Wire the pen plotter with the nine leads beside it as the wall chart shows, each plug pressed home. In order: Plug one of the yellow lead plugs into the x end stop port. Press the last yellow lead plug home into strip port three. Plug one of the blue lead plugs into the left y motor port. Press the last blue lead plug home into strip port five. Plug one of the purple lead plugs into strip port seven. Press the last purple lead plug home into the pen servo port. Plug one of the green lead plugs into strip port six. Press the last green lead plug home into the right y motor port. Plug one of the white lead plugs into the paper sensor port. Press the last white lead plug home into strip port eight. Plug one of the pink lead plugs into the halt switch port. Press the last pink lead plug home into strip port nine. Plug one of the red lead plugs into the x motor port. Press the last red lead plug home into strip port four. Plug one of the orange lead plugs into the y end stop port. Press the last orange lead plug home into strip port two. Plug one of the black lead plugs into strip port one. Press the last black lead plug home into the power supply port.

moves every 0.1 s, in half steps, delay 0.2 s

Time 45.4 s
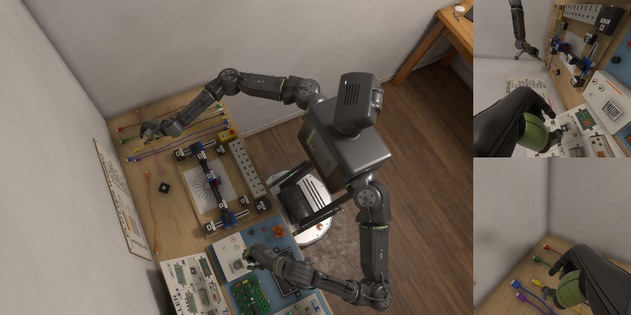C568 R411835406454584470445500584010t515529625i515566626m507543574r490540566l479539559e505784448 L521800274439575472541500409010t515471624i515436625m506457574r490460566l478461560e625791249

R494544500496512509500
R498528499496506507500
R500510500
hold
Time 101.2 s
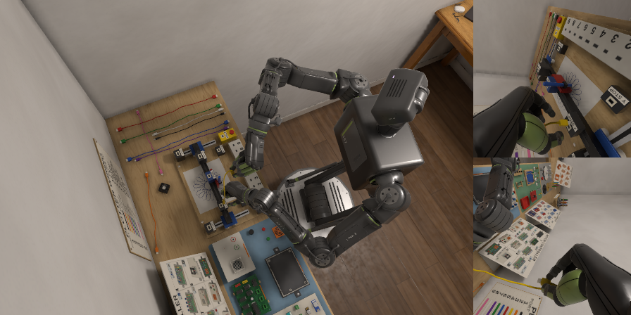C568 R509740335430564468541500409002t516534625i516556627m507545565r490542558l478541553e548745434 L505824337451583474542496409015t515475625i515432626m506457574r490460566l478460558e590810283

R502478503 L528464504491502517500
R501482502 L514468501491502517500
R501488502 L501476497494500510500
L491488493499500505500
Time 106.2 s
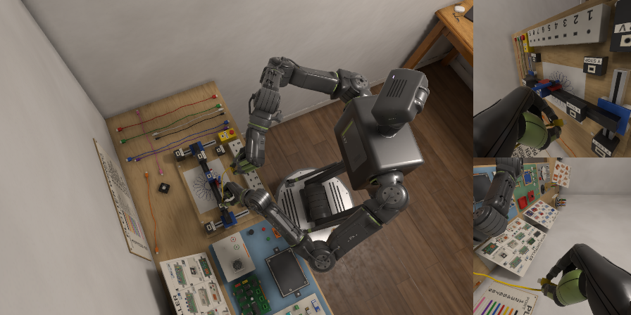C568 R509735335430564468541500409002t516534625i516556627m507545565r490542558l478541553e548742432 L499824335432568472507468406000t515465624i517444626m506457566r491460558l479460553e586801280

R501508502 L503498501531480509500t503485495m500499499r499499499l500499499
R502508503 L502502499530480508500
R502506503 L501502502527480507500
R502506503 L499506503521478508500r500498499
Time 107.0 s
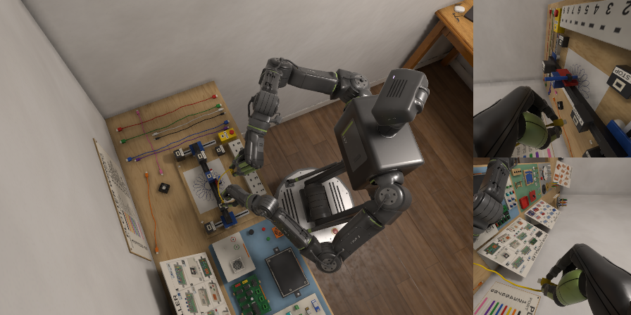C568 R509739336430564468541500409002t516534625i516556627m507545565r490542558l478541553e548745433 L499826335432569475538503407001t515465624i517444626m506455563r490457556l478459551e596813280

R503502501 L503502501
L503496501
hold
hold
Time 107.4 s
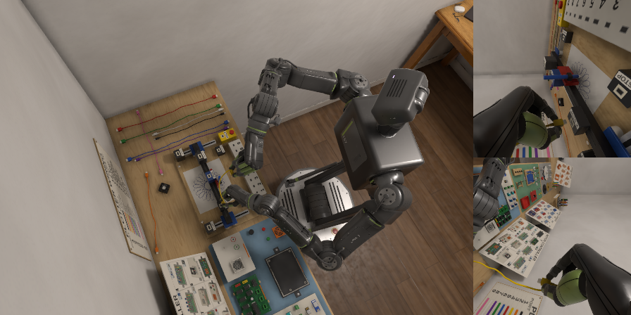C568 R509741336430564468541500409002t516534625i516556627m507545565r490542558l478541553e547746434 L499828335431568473543508410001t515465624i517444626m506455563r490457556l478459551e598817282

Lt504485495
L501498502
L499498503
hold
hold
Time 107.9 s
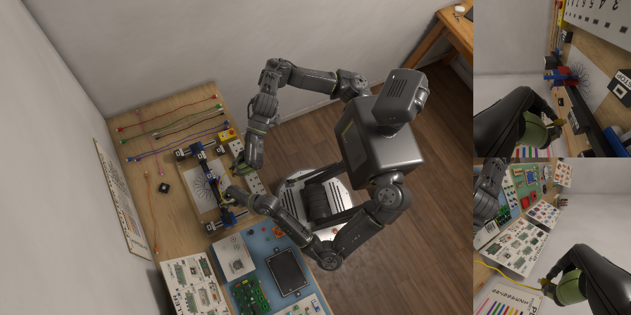C568 R509741336430564468541500409002t516534625i516556627m507545565r490542558l478541553e547747434 L499828335431568473543508410001t516465624i517444626m506455563r490457556l478459551e598817281

hold
hold
R501500502 L500500500497500502500
R498504501 L498504501494502501500
R496508500 L497508499492502498500
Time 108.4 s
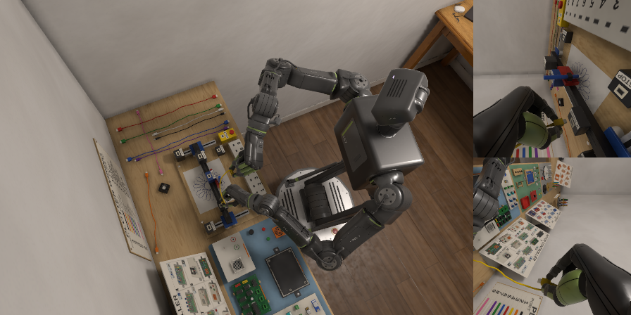C568 R509741336430564468541500409002t516534625i516556627m507545565r490542558l478541553e547747434 L498828335431568473543508410001t516465624i517444626m506455563r490457556l478459551e598817282

R496508498 L497508499490502499500
R496506498 L497508499491502501500
R499504498 L497506499493502500500
hold
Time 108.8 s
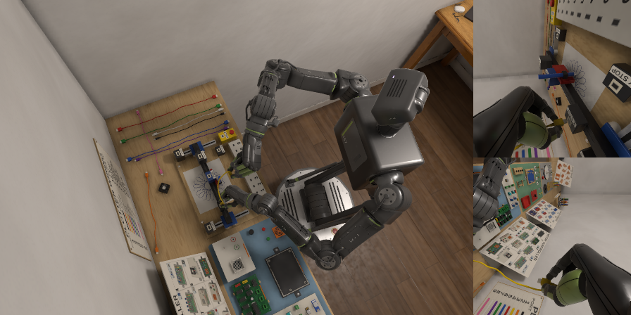C568 R507743335430564468541500409002t516534625i516556627m507545565r490542558l478541553e547748434 L497830335431566470541502409001t516465624i517444626m506455563r490457556l478459551e597816282

R504500502
hold
hold
L502500503
hold
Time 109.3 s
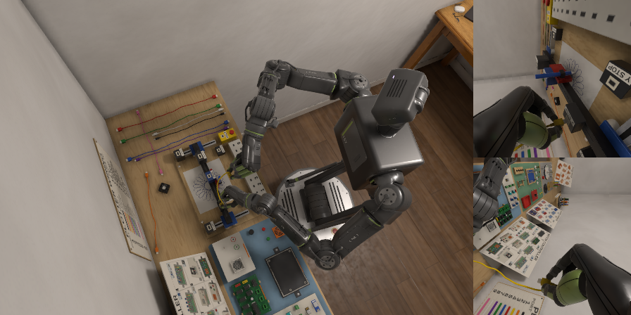C568 R507744335430564468541500409002t516534625i516556627m507545565r490542558l478541553e547748434 L497831334431566469541500409001t516465624i517444626m506455563r490457556l478459551e596816282

L501502502
L503504501501498502500
L503506501504496502500
L503506501504496502500
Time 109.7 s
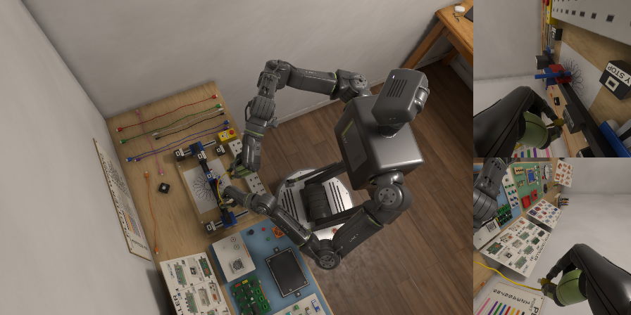C568 R507744335430564468541500409002t516534625i516556627m507545565r490542558l478541553e547748434 L497832335431565469541500409001t516465624i517444626m506455563r490457556l478459551e596816282

L503506501503498501500
hold
L502504499
hold
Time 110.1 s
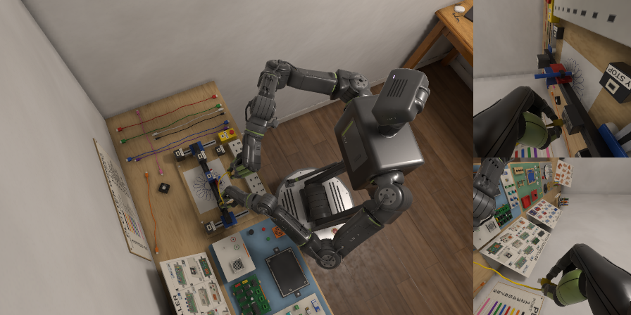C568 R507744335430564468541500409002t516534625i516556627m507545565r490542558l478541553e547748434 L497832335430565469543503410001t515465624i517444626m506455563r490457556l478459551e597817283

hold
hold
L502500499496502498500
L500496500494504497500
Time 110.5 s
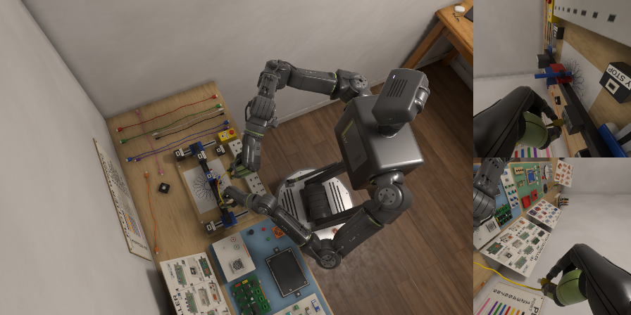C568 R507744335430564468541500409002t516534625i516556627m507545565r490542558l478541553e547748434 L497832335430565469543503410001t515465624i517444626m506455563r490457556l478459551e597817283

hold
L503500501500500500500
L503504501503498501500
L503506501505496501500
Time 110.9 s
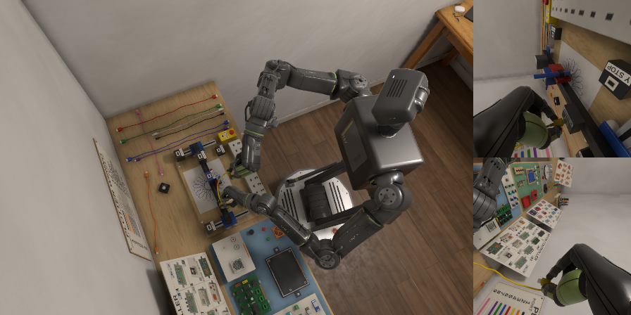C568 R507744335430564468541500409002t516534625i516556627m507545565r490542558l478541553e547748434 L496832335431565469541500409001t516465624i517444626m506455563r490457556l478459551e596816283

hold
L502504499t505485495i501514495
L502504499
hold
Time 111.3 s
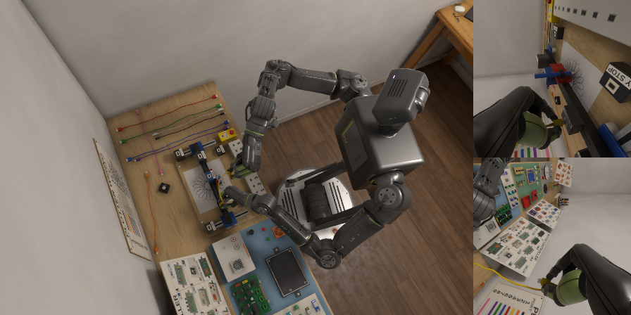C568 R507744335430564468541500409002t516534625i516556627m507545565r490542558l478541553e547748434 L497832335431565469543503410001t515465624i517444626m506455563r490457556l478459551e597817283

hold
hold
R497504499 L500502500505500485500
R494512497 L499500498510500473500t505486496i502514495
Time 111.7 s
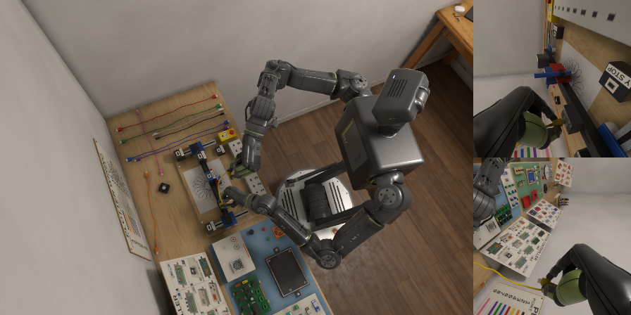C568 R507744335430564468541500409002t516534625i516556627m507545565r490542558l478541553e547748434 L497832334431565469543503410001t515465624i516443626m507455563r490457556l478459551e597817283

R491516496i501491497m500499501 L497500499513500467500t505487496i502513495
R489516497t501508498 L497500499513500467500
R492514498i501492498l500500501 L499500498513500467500t505488496
R492514498m500500501r500500501 L500500500515502466500i502512496
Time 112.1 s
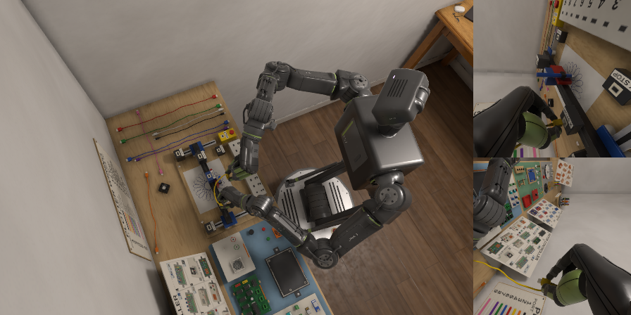C568 R505747334430564468542500409001t516534625i516556627m507544565r490542558l478541553e547750433 L496832334443578474543501410001t515465624i516443626m507455563r490457556l478459551e593813283

R497508499 L500500500515502466500
L500500500512502470500
L503502501508500482500
L504502502504500491500t499489496i502514495
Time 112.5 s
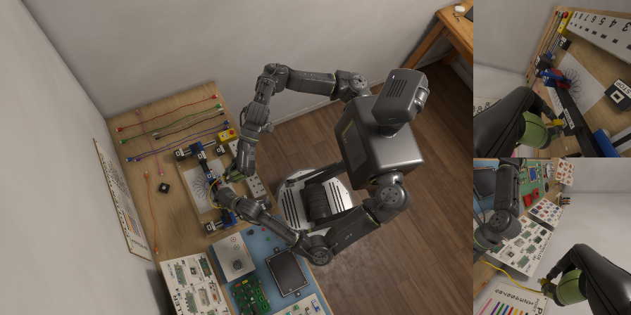C568 R504750333430564468542500409001t517534625i516556627m507544566r490542559l478541553e546752432 L496832334463592483542500409001t516464624i516443626m507455563r490457556l478459551e587807285

hold
hold
hold
R501498502
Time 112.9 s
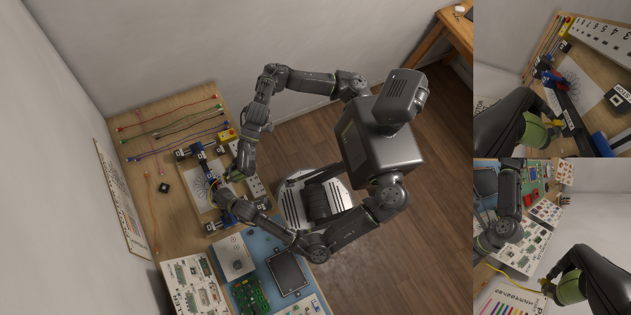C568 R504750333430564468541500409001t517533625i516556627m507544566r490542559l478541554e546752433 L496832334469594486542500409001t515464624i516443626m507455563r490457556l478459551e584806287

hold
L504502500t502487496i503516494
L503504498500498500500t503482494i504521492
L505506497503496501500t503481493i504521491
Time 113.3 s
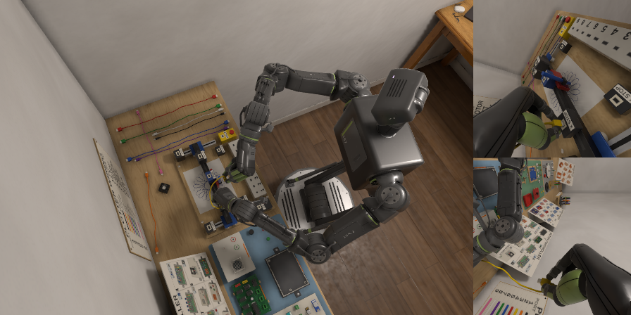C568 R503750334430564468541500409001t517533625i516556627m507544566r490542559l478541554e546752433 L496832335469594486542501409001t514464624i516443626m507455563r490457556l478459551e584806287

L505510497503494501500i504522491
L505512497503494501500
L508512498
hold
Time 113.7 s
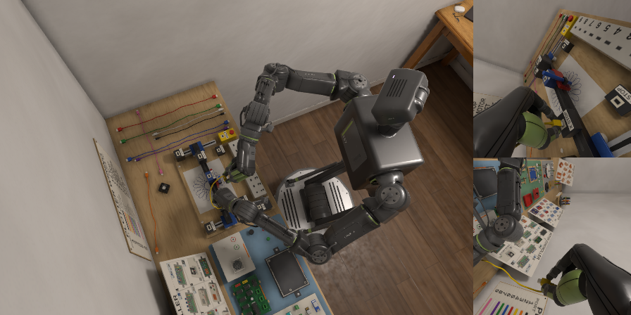C568 R504750334430564468541500409001t517533625i516556627m507544566r490542559l478541554e546752433 L496833334468594487545503411000t513464624i516443626m507455563r490457556l478459551e585806286

L502512496
L500512496
L502512496
hold
